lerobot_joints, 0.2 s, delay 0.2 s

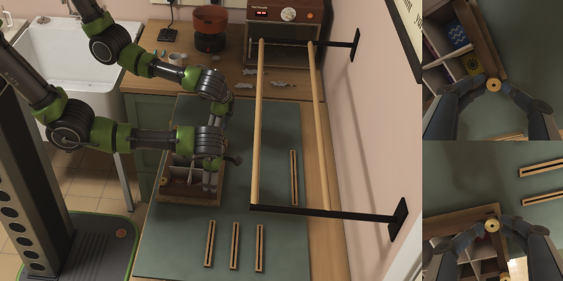R joints -4 21 68 36 -82 98, 599 -124 91, 0 -5 -100, -12 -99 5, 27, tips 0 -23 145, 12 21 147, -12 22 147. L joints -18 21 67 -37 -82 -98, 600 114 90, -2 -4 -100, 48 87 -5, 26, tips 0 23 145, 12 -21 147, -12 -20 146. Torso joints 839. Base. Camera 682 -977 1091, -7 72 -69, 99 11 1
{"right_j1.pos": -4.4, "right_j2.pos": 20.8, "right_j3.pos": 68.0, "right_j4.pos": 36.5, "right_j5.pos": -82.0, "right_j6.pos": 98.2, "right_grip.pos": 21, "right_thumb_x.pos": 0.0, "right_thumb_y.pos": -22.7, "right_thumb_z.pos": 145.3, "right_index_x.pos": 11.5, "right_index_y.pos": 21.1, "right_index_z.pos": 146.8, "right_middle_x.pos": -11.5, "right_middle_y.pos": 21.5, "right_middle_z.pos": 146.7, "left_j1.pos": -17.9, "left_j2.pos": 21.4, "left_j3.pos": 66.9, "left_j4.pos": -36.8, "left_j5.pos": -81.9, "left_j6.pos": -97.7, "left_grip.pos": 21, "left_thumb_x.pos": 0.0, "left_thumb_y.pos": 23.0, "left_thumb_z.pos": 145.2, "left_index_x.pos": 11.5, "left_index_y.pos": -20.9, "left_index_z.pos": 147.2, "left_middle_x.pos": -11.5, "left_middle_y.pos": -19.8, "left_middle_z.pos": 146.0, "t1.pos": 839.2, "forward.pos": 0.0, "left.pos": 0.0, "turn_left.pos": 0.0}

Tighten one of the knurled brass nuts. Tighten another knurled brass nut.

{"right_j1.pos": -6.4, "right_j2.pos": 33.4, "right_j3.pos": 48.0, "right_j4.pos": 24.5, "right_j5.pos": -110.3, "right_j6.pos": 41.9, "right_grip.pos": 23, "right_thumb_x.pos": 0.0, "right_thumb_y.pos": -23.7, "right_thumb_z.pos": 145.3, "right_index_x.pos": 11.5, "right_index_y.pos": 21.5, "right_index_z.pos": 146.8, "right_middle_x.pos": -11.5, "right_middle_y.pos": 22.1, "right_middle_z.pos": 146.7, "left_j1.pos": -15.7, "left_j2.pos": 34.5, "left_j3.pos": 45.8, "left_j4.pos": -24.1, "left_j5.pos": -109.6, "left_j6.pos": -41.2, "left_grip.pos": 21, "left_thumb_x.pos": 0.0, "left_thumb_y.pos": 22.6, "left_thumb_z.pos": 145.0, "left_index_x.pos": 11.5, "left_index_y.pos": -21.1, "left_index_z.pos": 147.1, "left_middle_x.pos": -11.5, "left_middle_y.pos": -19.5, "left_middle_z.pos": 146.1, "t1.pos": 839.2, "forward.pos": -0.2, "left.pos": -0.1, "turn_left.pos": 0.0}
